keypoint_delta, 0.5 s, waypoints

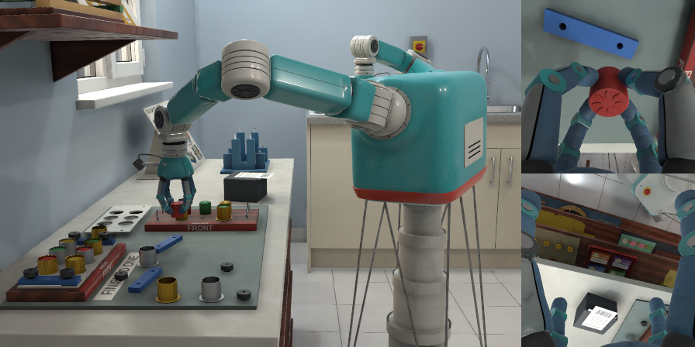R 326 200 1901, 0 100 0, -53 0 -85, 126, tips 0 -73 123, 72 0 123, 0 72 123, -72 0 123. L -206 358 1374, 0 100 0, -67 0 74, 27, tips 0 21 122, 20 0 123, 0 -19 122, -20 0 122. Base. Camera 457, 0 20 98, 100 2 0

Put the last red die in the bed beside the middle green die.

R500500500 L537502625510501489491501510t500491497i487500495m500512495r512500495 B500500500
